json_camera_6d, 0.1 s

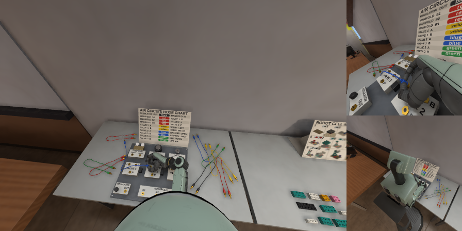R -179 351 830, -74 65 19, -39 -64 66, 0, tips 23 43 128, 26 68 131, 8 54 75, -14 52 68. Base. Head 3 44. Camera 889, 0 -72 -70
{"arm": {"position": [-0.179, 0.351, 0.830], "rotation": [-0.551, -0.416, -0.723, -0.388, -0.639, 0.664], "gripper": 0.000, "thumb": [0.023, 0.043, 0.128], "index": [0.026, 0.068, 0.131], "middle": [0.008, 0.054, 0.075], "ring": [-0.014, 0.052, 0.068]}, "base": [0.000, 0.000, 0.000], "head": [0.053, 0.769]}

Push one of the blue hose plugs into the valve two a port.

{"arm": {"position": [-0.179, 0.351, 0.830], "rotation": [-0.551, -0.417, -0.723, -0.388, -0.639, 0.664], "gripper": 0.000, "thumb": [0.025, 0.056, 0.122], "index": [0.027, 0.057, 0.125], "middle": [0.008, 0.054, 0.076], "ring": [-0.014, 0.052, 0.068]}, "base": [0.000, 0.000, 0.000], "head": [0.053, 0.770]}
